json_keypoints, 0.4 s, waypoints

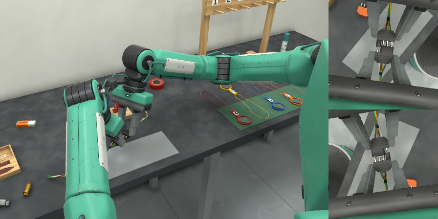R 601 -101 100, 9 38 -92, 98 -22 0, 32. L 613 -50 101, -10 -39 -91, -97 26 0, 32. Camera 297 539 682, 23 -78 -59, -96 -29 1
{"right": {"points": [590.3, -146.4, 211.1, 575.5, -95.5, 100.4, 626.3, -106.9, 100.6]}, "left": {"points": [625.3, -2.8, 210.4, 587.9, -43.4, 100.7, 638.0, -56.8, 100.9]}}

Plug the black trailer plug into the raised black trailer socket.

{"right": {"points": [592.4, -136.1, 211.4, 582.8, -85.6, 101.0, 623.8, -94.7, 101.2]}, "left": {"points": [623.7, -9.0, 210.1, 601.0, -55.4, 101.3, 620.6, -60.6, 101.4]}}
